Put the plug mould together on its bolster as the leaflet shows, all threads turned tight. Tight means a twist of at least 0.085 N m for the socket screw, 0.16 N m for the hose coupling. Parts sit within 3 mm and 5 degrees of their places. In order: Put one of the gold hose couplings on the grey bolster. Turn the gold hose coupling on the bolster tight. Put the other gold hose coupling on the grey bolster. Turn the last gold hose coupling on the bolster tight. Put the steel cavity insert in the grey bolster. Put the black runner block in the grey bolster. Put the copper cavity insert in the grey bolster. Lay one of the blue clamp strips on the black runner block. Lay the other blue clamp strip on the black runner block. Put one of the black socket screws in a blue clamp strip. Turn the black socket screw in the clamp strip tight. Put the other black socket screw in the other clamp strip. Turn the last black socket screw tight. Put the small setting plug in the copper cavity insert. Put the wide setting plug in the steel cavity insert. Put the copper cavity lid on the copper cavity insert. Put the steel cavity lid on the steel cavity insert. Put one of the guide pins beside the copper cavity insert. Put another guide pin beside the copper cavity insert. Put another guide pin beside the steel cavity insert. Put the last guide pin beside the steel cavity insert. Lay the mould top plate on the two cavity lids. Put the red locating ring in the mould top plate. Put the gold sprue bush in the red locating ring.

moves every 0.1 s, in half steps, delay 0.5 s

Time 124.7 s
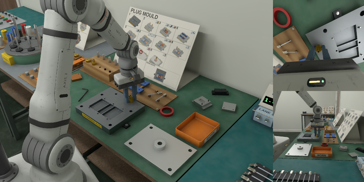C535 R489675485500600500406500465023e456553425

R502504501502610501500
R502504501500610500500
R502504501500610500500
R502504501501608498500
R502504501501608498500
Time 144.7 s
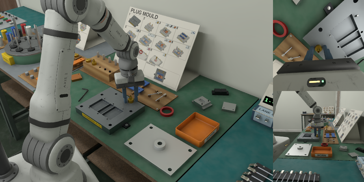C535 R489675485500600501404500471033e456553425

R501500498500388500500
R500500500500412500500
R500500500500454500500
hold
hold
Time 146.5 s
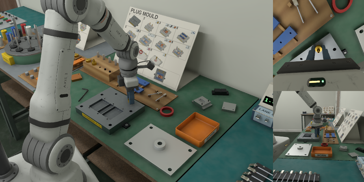C535 R489675485500600500524500403023e456553425

R499500502500612500500
R499500502500612500500
R499500502501612498500
R499500502501614498500
R499500502502614501500
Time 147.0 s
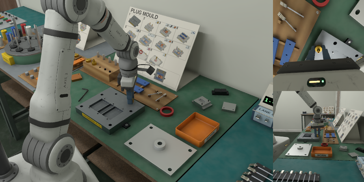C535 R489675485500600500473500404023e456553425

R499500502502612501500
R499500502501612498500
R499500502500612500500
R499500502500612500500
R499500502500612500500
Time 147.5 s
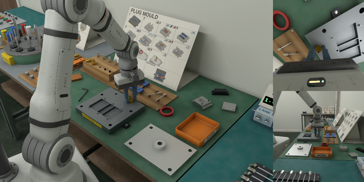C535 R489676484500600500404500471023e456553426

R499500502501614498500
R500500503501614498500
R500500503500612500500
R500500503502612501500
R502500501500612500500
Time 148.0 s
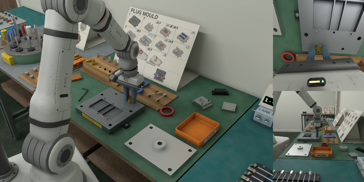C535 R489676485500600500425500566023e456553426

R502500501500612500500
R500500500501614498500
R500500500501614498500
R500500500501612498500
R500500500501612498500
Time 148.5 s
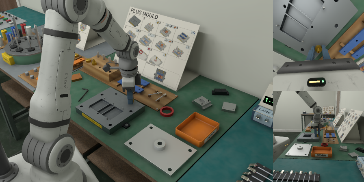C535 R489676485500600500526500597023e456554426

R500500500500612500500
R500498500500606500500
R500498500501568498500
R500498500501526498500
R500498500500504500500
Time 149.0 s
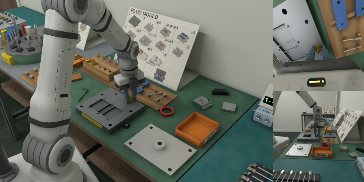C535 R489676485500600500592500539023e456553426

hold
hold
R500498500500500500510
hold
hold
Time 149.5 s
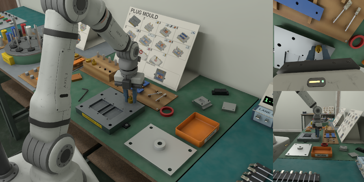C535 R489676485500600501595500470023e456553425

R500500500
R500500500500492500500
R500500500500456500500
R500500500500414500500
R500500500500392500500
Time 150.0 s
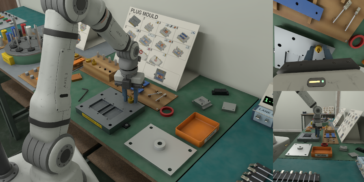C535 R489675485500600501595500470033e456553425

R500500500500388500500
R500500500500388500500
R500500500500388500500
R500500500500388500500
R498500499500388500500
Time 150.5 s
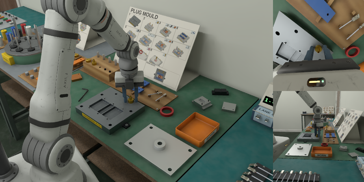C535 R489676485500600501600500510033e456553425

R498500499500388500500
R500500500500388500500
R500500500500388500500
R500500500500388500500
R500498500500388500500
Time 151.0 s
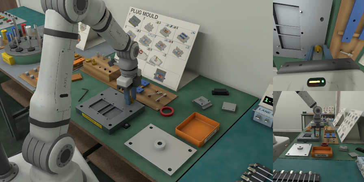C535 R489676485500600501545499589033e456553425

R500498500500388500500
R500500500500388500500
R500500500498388499500
R500500500498386499500
R500500500500386500500
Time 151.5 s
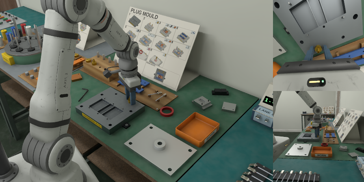C535 R489676485500600501440499580033e456553425

R500500500500388500500
R500500500500388500500
R498498499500388500500
R500498500500388500500
R500500500500388500500
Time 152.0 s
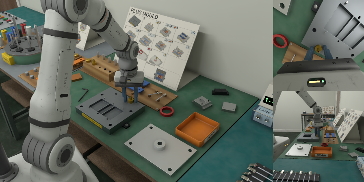C535 R489676485500600500400500501033e456553426

R500500500500388500500
R501500498500388500500
R501500498500396500500
R500500500500432500500
hold
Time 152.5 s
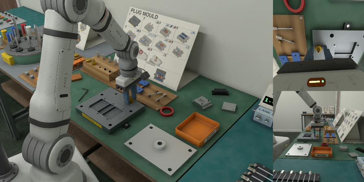C535 R489676485500600501454501411033e456553425

R500498500500496500500
R500500500
R500500500500500500467
hold
hold
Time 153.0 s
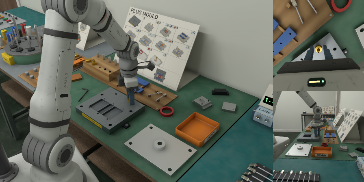C535 R489676485500600501523501403033e456553425

hold
hold
hold
R500500500500508500500
R500500500500546500500
R500500500500586500500
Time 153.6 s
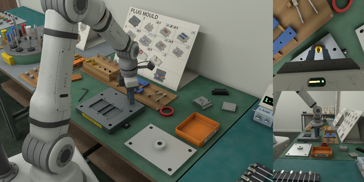C535 R489676485500600501523501403024e456553425

R500500500500608500500
R499500502500612500500
R499500502500612500500
R499500502500612500500
R499500502500612500500
R499500502500612500500
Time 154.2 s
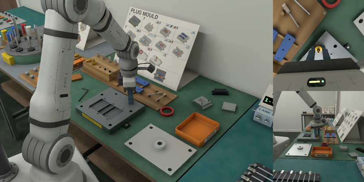C535 R489676485500600501492501400023e456553425

R499500502500612500500
R499500502500612500500
R499500502500614500500
R499500502500614500500
R499500502501612498500
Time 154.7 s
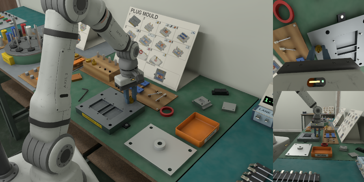C535 R489676485500600500412500453023e456553426

R499500502501612498500
R499500502500612500500
R499500502500612500500
R499500502500612500500
R499500502500614500500
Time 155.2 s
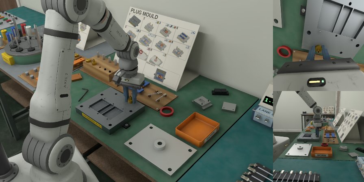C535 R489676485500600500414499550023e456553426

R502500501500614500500
R502500501500614500500
R500500500501614498500
R499500502501614498500
R499500502501614498500
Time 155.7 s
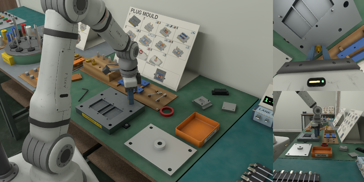C535 R489676485500600500506500600024e456553426

R500500500500614500500
R501500498500614500500
R501500498500606500500
R500500500500570500500
hold
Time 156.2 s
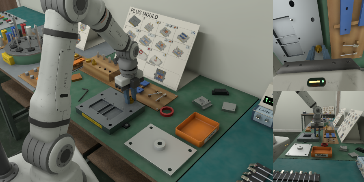C535 R489676485500600501583500556024e456553426

hold
hold
hold
R500502500
hold
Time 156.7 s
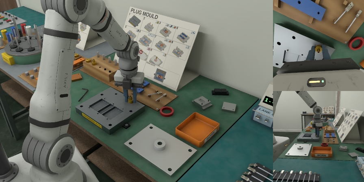C535 R489676485500600500595500470024e456553426

R498504499
hold
hold
R498504499500502500514
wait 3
R500490500
R502474501
R502458501500496500500
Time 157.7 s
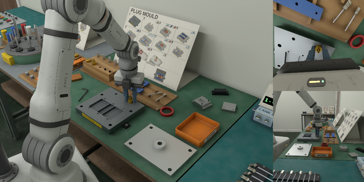C535 R489676485500600501595500469028e456553426

R498446503500492500500
R487442520500476500500
R469444549500454500500
R453456580500432500500
R442474597500418500500
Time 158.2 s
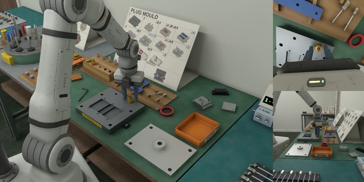C535 R489673485500600501595500469037e455553424

R440488603500408500500
R440496600500406500500
R441498598500406500500
R442500597502404501500
R443502595502404501500
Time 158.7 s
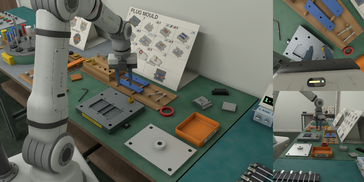C535 R482660497500600501600500507037e451551423

R443502593500404500500
R442500597500404500500
R440500600500406500500
R438502602502410501500
R440502600502416501500
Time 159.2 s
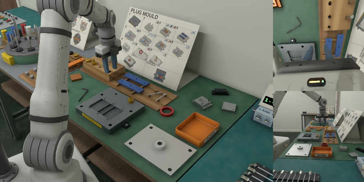C535 R466659522500600501560499580037e448558439

R448510586500430500500
R462524564500450500500
R478538538502470501500
R492544517502486501500
R498542503
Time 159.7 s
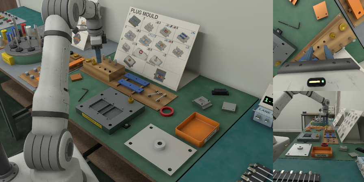C535 R450659548500600501480499598037e443571457

R500534497
R501524498
hold
R500502500
hold
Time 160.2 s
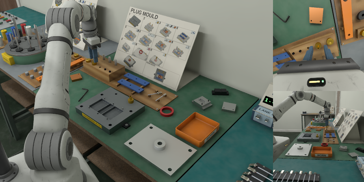C535 R443667560500600501449499586037e440584469

hold
R500500500500500500463
hold
hold
hold
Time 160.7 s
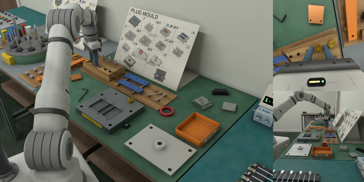C535 R443671559499600501449499586037e440585470

hold
hold
R500490500
R501474498500498500500
R510464480500484500500
R525466448500464500500
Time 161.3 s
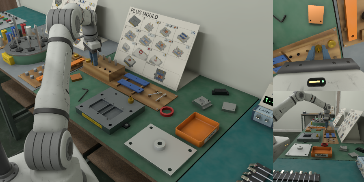C535 R443671559499600501449499586024e440585470

R541476418500440500500
R550486400498422499500
R554496392498410499500
R551500393497406500500
R551498393497404500500
R551498395498404499500
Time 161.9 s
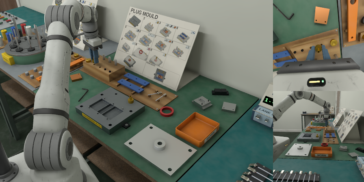C535 R445666555499600501439499579023e441580466

R551502395498406499500
R551506395498410499500
R547516407498422499500
R538526426500440500500
R523534452500458500500
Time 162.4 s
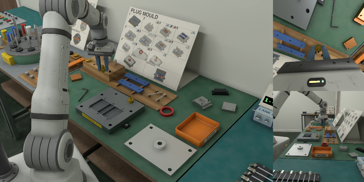C535 R460664525499600501400499505023e446560443

R510532477498476499500
R502522494498490499500
R500510500
hold
hold
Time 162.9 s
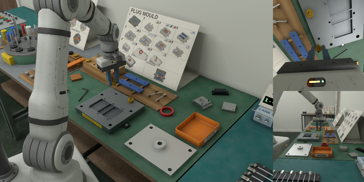C535 R472667504500600501417500444023e449555431

R500500500
R500502500
R500508497
R498512496
R500514497
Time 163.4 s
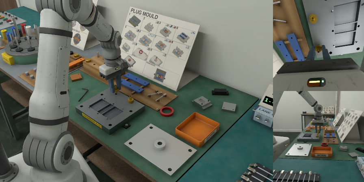C535 R473672501500600501424500435023e450555432

R500510500
hold
hold
R500500500500544500500
R500500500500588500500
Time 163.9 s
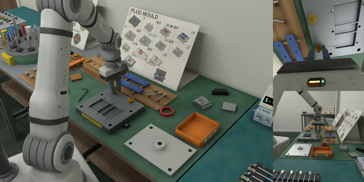C535 R473674500500600501424500436024e450555433

R500500500502608501500
R500500500502610501500
R500500500500610500500
R500500500499610502500
R500500500500610500500
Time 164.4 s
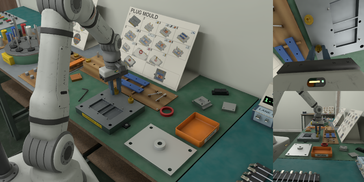C535 R473675500500600501412500452023e450556433

R500500500500610500500
R500500500502610501500
R500500500502612501500
R500500500500612500500
R500500500500610500500
